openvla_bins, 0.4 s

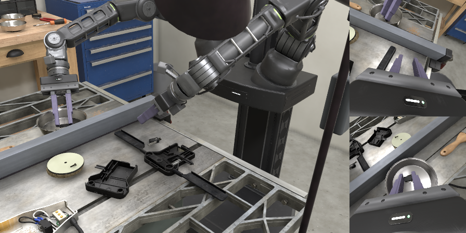R -338 16 1085, 18 95 -24, -96 12 -24, 27. L -84 -1 1074, -61 43 67, 54 -39 75, 34. Camera 567, 2 -88 -47

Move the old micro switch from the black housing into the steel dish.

128 128 128 127 127 128 96 168 142 91 133 102 129 0
